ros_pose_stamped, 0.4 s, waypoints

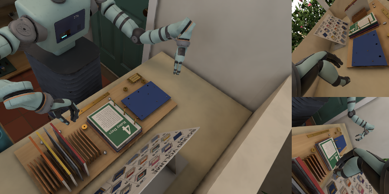R 524 -368 221, 36 -8 -93, 8 100 -6, 9, tips 12 29 105, 17 50 105, 4 50 105. L 659 175 168, 0 0 -100, -53 85 0, 39, tips 12 -14 104, 18 -65 105, 4 -65 106. Base. Camera 909 -555 858, -29 55 -78, 81 58 10
right_pose: {position: {x: 0.5241, y: -0.3683, z: 0.2207}, orientation: {x: 0.033, y: 0.982, z: -0.037, w: 0.185}}
right_gripper: {position: 0.0088}
right_thumb: {thumb_x: 0.0122, thumb_y: 0.0286, thumb_z: 0.1046}
right_index: {index_x: 0.0172, index_y: 0.0500, index_z: 0.1051}
right_middle: {middle_x: 0.0037, middle_y: 0.0501, middle_z: 0.1050}
left_pose: {position: {x: 0.6588, y: 0.1748, z: 0.1678}, orientation: {x: -0.274, y: 0.962, z: 0.001, w: 0.001}}
left_gripper: {position: 0.0393}
left_thumb: {thumb_x: 0.0123, thumb_y: -0.0136, thumb_z: 0.1040}
left_index: {index_x: 0.0177, index_y: -0.0655, index_z: 0.1052}
left_middle: {middle_x: 0.0036, middle_y: -0.0655, middle_z: 0.1056}
base: {forward: 0.0000, left: 0.0000, turn_left: 0.000}

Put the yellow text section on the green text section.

right_pose: {position: {x: 0.5109, y: -0.4689, z: 0.1995}, orientation: {x: 0.056, y: 0.978, z: 0.049, w: 0.195}}
right_gripper: {position: 0.0083}
right_index: {index_x: 0.0172, index_y: 0.0492, index_z: 0.1052}
left_pose: {position: {x: 0.6589, y: 0.1750, z: 0.1677}, orientation: {x: -0.274, y: 0.962, z: 0.001, w: 0.001}}
left_thumb: {thumb_x: 0.0124, thumb_y: -0.0134, thumb_z: 0.1040}
left_index: {index_x: 0.0177, index_y: -0.0657, index_z: 0.1052}
left_middle: {middle_x: 0.0036, middle_y: -0.0657, middle_z: 0.1056}
base: {forward: 0.0000, left: -0.0001, turn_left: 0.000}
